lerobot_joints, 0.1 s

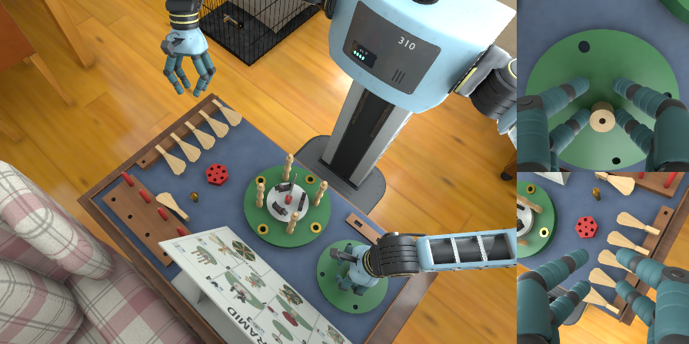R joints 107 90 -93 124 -78 74 -80, 432 -295 243, 33 32 -89, 44 -88 -15, 24, tips 19 -21 131, 19 20 131, -19 21 131, -19 -21 132. L joints 91 62 -111 107 -93 61 -108, 460 243 38, 8 -15 -98, -89 -46 0, 21, tips 19 16 131, 19 -21 131, -19 -20 131, -19 19 131. Torso joints 680. Base. Camera 727 169 884, -34 -28 -90, -68 73 3
{"right_j1.pos": 107.5, "right_j2.pos": 90.5, "right_j3.pos": -93.5, "right_j4.pos": 124.1, "right_j5.pos": -77.7, "right_j6.pos": 74.4, "right_j7.pos": -80.3, "right_grip.pos": 22, "right_thumb_x.pos": 18.5, "right_thumb_y.pos": -20.5, "right_thumb_z.pos": 131.5, "right_index_x.pos": 18.6, "right_index_y.pos": 20.2, "right_index_z.pos": 131.4, "right_middle_x.pos": -18.6, "right_middle_y.pos": 21.0, "right_middle_z.pos": 131.4, "right_ring_x.pos": -18.6, "right_ring_y.pos": -20.9, "right_ring_z.pos": 131.7, "left_j1.pos": 91.2, "left_j2.pos": 61.7, "left_j3.pos": -111.5, "left_j4.pos": 107.3, "left_j5.pos": -92.7, "left_j6.pos": 60.7, "left_j7.pos": -107.7, "left_grip.pos": 19, "left_thumb_x.pos": 18.6, "left_thumb_y.pos": 16.4, "left_thumb_z.pos": 131.0, "left_index_x.pos": 18.6, "left_index_y.pos": -20.7, "left_index_z.pos": 130.7, "left_middle_x.pos": -18.6, "left_middle_y.pos": -19.6, "left_middle_z.pos": 130.9, "left_ring_x.pos": -18.6, "left_ring_y.pos": 18.9, "left_ring_z.pos": 131.2, "t1.pos": 679.6, "forward.pos": 0.0, "left.pos": 0.0, "turn_left.pos": 0.0}

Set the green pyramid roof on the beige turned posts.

{"right_j1.pos": 107.5, "right_j2.pos": 90.4, "right_j3.pos": -93.5, "right_j4.pos": 124.1, "right_j5.pos": -77.7, "right_j6.pos": 74.4, "right_j7.pos": -80.3, "right_grip.pos": 22, "right_thumb_x.pos": 18.5, "right_thumb_y.pos": -19.8, "right_thumb_z.pos": 131.4, "right_index_x.pos": 18.6, "right_index_y.pos": 19.5, "right_index_z.pos": 131.3, "right_middle_x.pos": -18.6, "right_middle_y.pos": 21.1, "right_middle_z.pos": 131.4, "right_ring_x.pos": -18.6, "right_ring_y.pos": -21.0, "right_ring_z.pos": 131.6, "left_j1.pos": 91.2, "left_j2.pos": 61.7, "left_j3.pos": -111.5, "left_j4.pos": 107.3, "left_j5.pos": -92.6, "left_j6.pos": 60.7, "left_j7.pos": -107.8, "left_grip.pos": 11, "left_thumb_x.pos": 18.6, "left_thumb_y.pos": 11.4, "left_thumb_z.pos": 131.0, "left_index_x.pos": 18.6, "left_index_y.pos": -16.7, "left_index_z.pos": 130.7, "left_middle_x.pos": -18.6, "left_middle_y.pos": -18.2, "left_middle_z.pos": 131.0, "left_ring_x.pos": -18.6, "left_ring_y.pos": 20.0, "left_ring_z.pos": 131.2, "t1.pos": 679.6, "forward.pos": 0.0, "left.pos": -0.1, "turn_left.pos": 0.0}
